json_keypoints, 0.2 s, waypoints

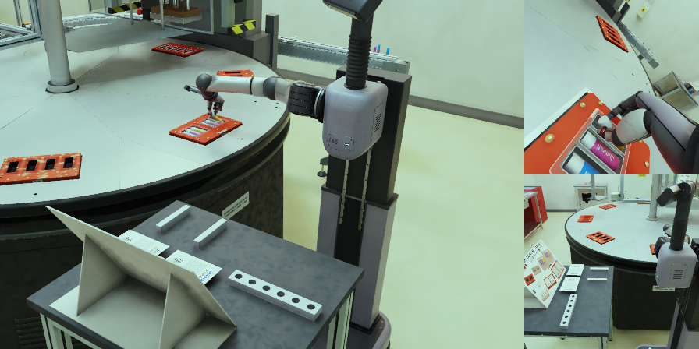R -161 -693 948, -1 -14 -99, -100 2 0, 6, tips 13 26 104, 13 52 105, 6 38 52, -8 37 46. Base. Camera 1545 567 1791, -76 -45 -47, -52 85 3
{"arm": {"points": [-160.3, -676.5, 1067.0, -147.9, -693.4, 948.2, -174.0, -692.8, 948.2], "thumb": [12.7, 26.3, 104.1], "index": [12.8, 52.1, 105.4], "middle": [5.7, 37.9, 52.4], "ring": [-8.4, 36.6, 46.5]}, "base": [0.0, 0.0, 0.000]}

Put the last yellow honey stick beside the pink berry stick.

{"arm": {"points": [-160.4, -676.1, 1066.8, -151.0, -692.8, 948.0, -171.0, -692.3, 948.0], "thumb": [12.7, 30.3, 103.1], "index": [13.8, 48.1, 104.4], "middle": [5.7, 37.4, 53.1], "ring": [-8.4, 36.2, 46.4]}, "base": [-0.1, -0.1, 0.000]}
